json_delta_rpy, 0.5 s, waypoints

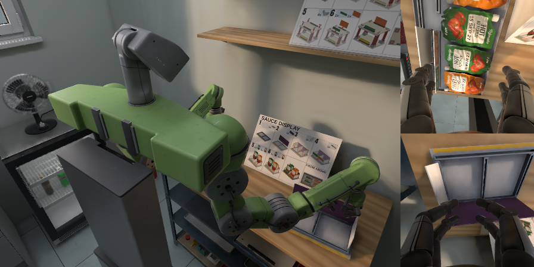R 508 -486 134, 21 8 -98, 2 100 8, 30, tips 18 -23 146, 18 23 146, -18 23 146, -18 -24 146. L 612 172 186, 0 0 -100, 0 -100 0, 126, tips 18 74 147, 18 -74 147, -18 -74 147, -18 74 147. Base. Camera -319 -457 931, 66 52 -54, 59 -80 -5

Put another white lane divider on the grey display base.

{"right": {"position": {"x": 63.8, "y": 171.1, "z": 18.8}, "rotation": {"roll": -1.6, "pitch": 5.0, "yaw": -14.4}, "thumb": {"thumb_x": 0.0, "thumb_y": -0.1, "thumb_z": 0.0}, "index": {"index_x": 0.0, "index_y": -0.3, "index_z": 0.0}, "middle": {"middle_x": 0.0, "middle_y": -0.3, "middle_z": 0.0}, "ring": {"ring_x": 0.0, "ring_y": 0.1, "ring_z": 0.0}}, "left": {"position": {"x": 0.3, "y": 0.5, "z": -0.3}, "rotation": {"roll": -0.1, "pitch": 0.0, "yaw": 0.0}}}
